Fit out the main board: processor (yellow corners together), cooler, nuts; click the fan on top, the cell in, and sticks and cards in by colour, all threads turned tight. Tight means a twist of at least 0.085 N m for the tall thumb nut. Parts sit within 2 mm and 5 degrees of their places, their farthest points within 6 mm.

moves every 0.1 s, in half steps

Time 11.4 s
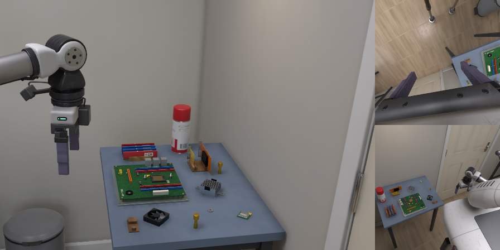C521 R442607474501600501495500600110e370566422

hold
B502500504
B507499516
B513498532
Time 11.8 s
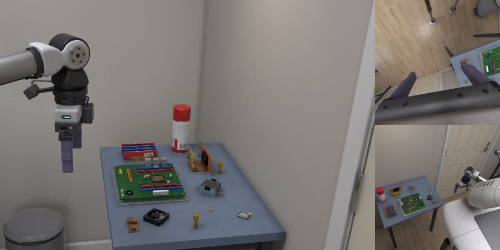C521 R443607476501600501493499600110e373566422

B520497546
B525497557
B529497565
B530497570
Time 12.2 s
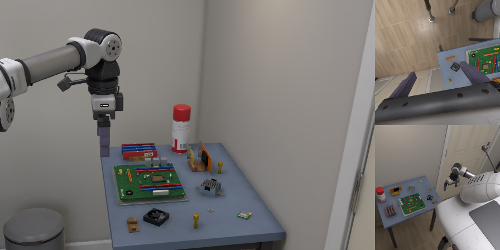C521 R458607500501600501475499597110e395566432

B530497569
B527497565
B524497556
B519498545
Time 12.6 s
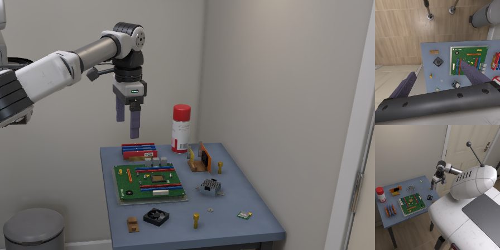C521 R466607524500600501459500591110e419566449

B513499530
B506499514
hold
hold
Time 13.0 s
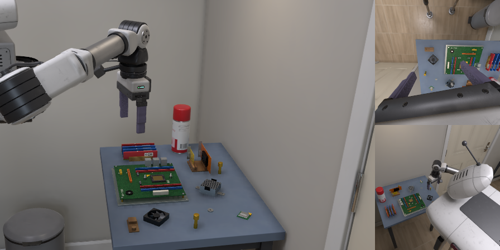C521 R468607532500600501454500589110e425566455

hold
hold
hold
hold
R508502503500500500460
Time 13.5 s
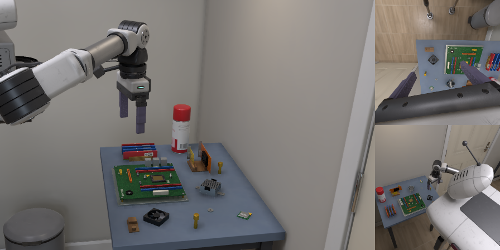C521 R468607532500600501454500589110e425566454

R522504511500500500460
R548506525500500500460
R575510540500500500460
R593514549500502500460e579488551
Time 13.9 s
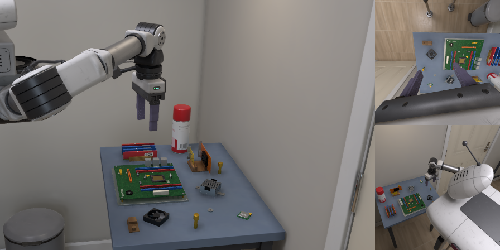C521 R480609538500600501454499589068e434565459

R601516552498502499460e581488559
R605514552498500499472e582496565
R607514554e579504568
R607514554
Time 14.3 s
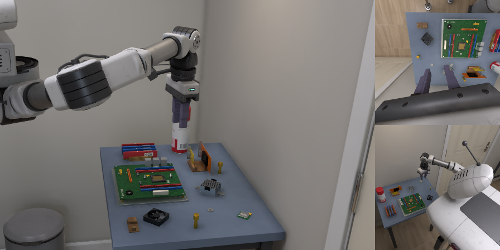C521 R503612549499600500455499589033e452564473

R604514554500502497500
R597514551
R587512544
R562508530
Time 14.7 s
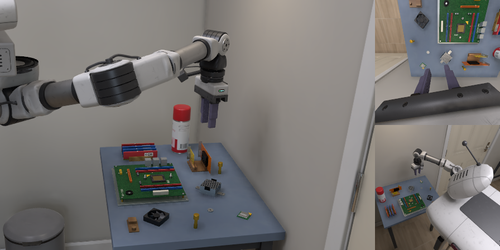C521 R520614558499600500455499589033e465567488

R534504518
R512502507
R504500501
hold
hold
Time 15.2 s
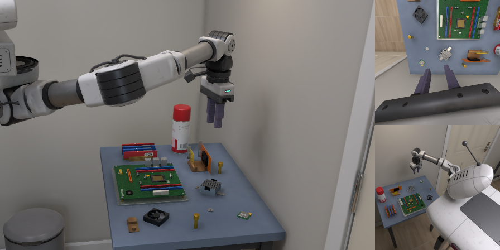C521 R525615561500600500455500589033e468568492

hold
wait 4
R501500498500510500500
R504500495500524500497
R507500490501550498500
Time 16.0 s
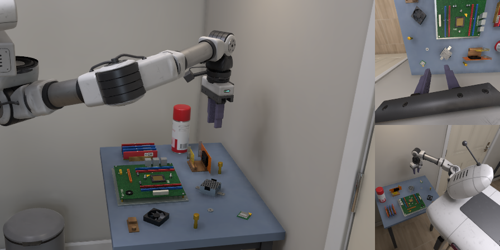C521 R525615560500600501460500592033e468567492

R511500485501574498500
R513500482501590498500e490476500
R516500482501596498500e493482500
R514498481501600498500e501504496
